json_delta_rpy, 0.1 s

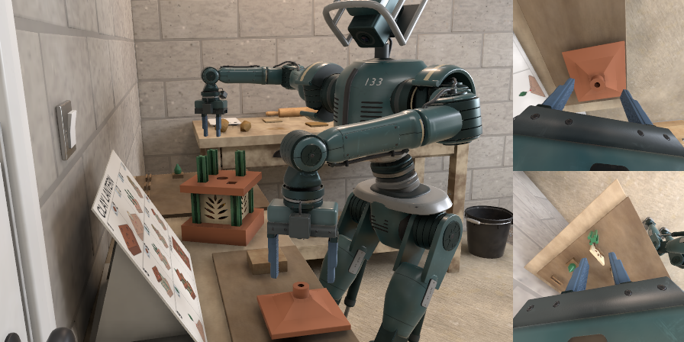R 198 -650 165, 1 -1 -100, -65 76 -1, 38. L 589 351 103, 1 0 -100, -68 73 -1, 84. Base. Camera 1089 965 479, -54 -81 -24, -83 56 -3

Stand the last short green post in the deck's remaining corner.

{"right": {"position": {"x": -1.3, "y": -2.5, "z": -12.2}}}
